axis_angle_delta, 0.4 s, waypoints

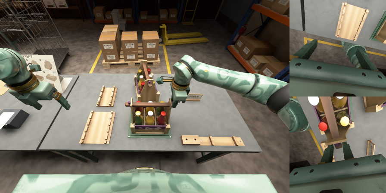R 428 -145 238, 0 1 -100, 100 -1 0, 25. L 358 381 310, 0 0 -100, 0 -100 0, 110. Base. Head 0 52. Camera 106 0 693, 62 0 -78, 0 -100 0

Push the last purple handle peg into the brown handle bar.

right position: 0.4 -1.7 4.0; gripper: 7.4
left position: 0.0 0.0 0.0
base: 0.0 0.0 0.0
